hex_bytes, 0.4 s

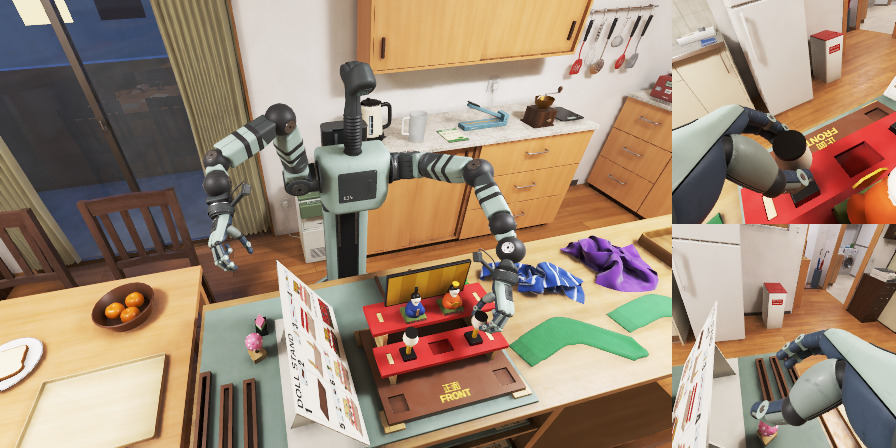R -253 579 610, 57 76 -29, -45 0 -89, 52, tips 12 7 104, 20 72 106, 5 72 105, -8 34 55. L 350 759 541, -56 82 -13, -22 0 97, 31, tips 13 -16 105, 20 -59 105, 6 -60 105, -8 -36 47. Base. Camera 942, -2 62 79, 100 3 0

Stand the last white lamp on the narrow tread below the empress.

80080080080080080058D8008008008008008008008008008008008007E37F98238008008009757F48C382480F79680C80279581B800800800800800800
